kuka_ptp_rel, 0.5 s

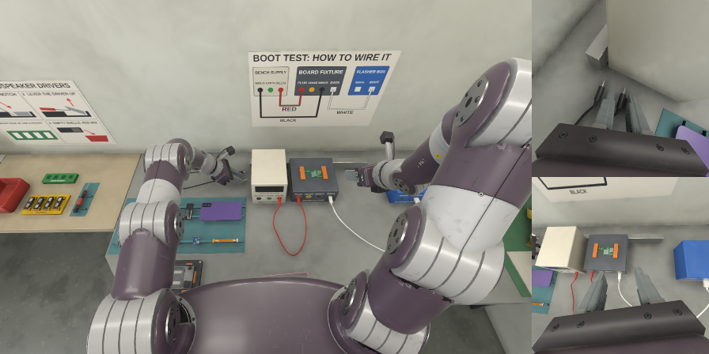R joints 29 19 7 136 121 27 24, 435 -294 256, 62 11 -78, 18 -98 1, 49. L joints 2 85 -2 61 61 43 55, 602 74 18, 16 -59 -79, -96 -27 0, 23. Torso joints 778. Base. Head -3 54. Camera 16 -4 844, 58 -3 -81, -5 -100 0

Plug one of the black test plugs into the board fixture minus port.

L: PTP_REL {A1 0.07, A2 -0.28, A3 0.25, A4 0.34, A5 0.64, A6 -0.30, A7 -0.96}
L: GRIP(0.2)
